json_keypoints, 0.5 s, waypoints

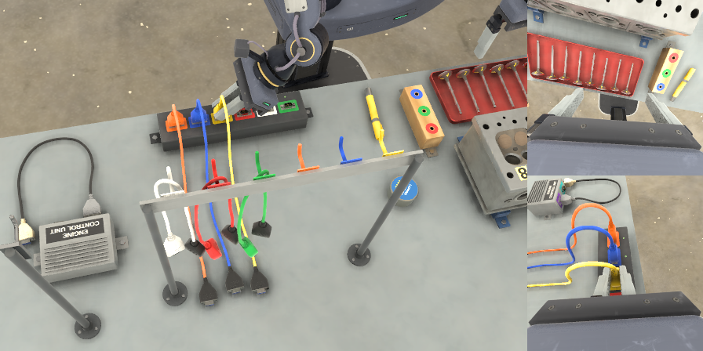R 362 -466 65, -8 -70 -71, -99 12 0, 15. L 459 86 172, 0 0 -100, 0 -100 0, 110. Camera 951 -646 953, -42 21 -88, 35 94 5
{"right": {"points": [372.2, -382.2, 149.9, 379.6, -468.4, 65.0, 344.7, -464.2, 64.9]}, "left": {"points": [459.6, 85.3, 292.4, 459.3, 20.5, 172.3, 459.3, 150.5, 172.5]}}

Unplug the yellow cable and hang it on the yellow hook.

{"right": {"points": [383.4, -382.1, 212.4, 384.4, -468.8, 128.8, 364.5, -467.4, 129.5]}, "left": {"points": [458.6, 85.6, 292.8, 458.4, 20.7, 172.7, 458.5, 150.7, 172.8]}}
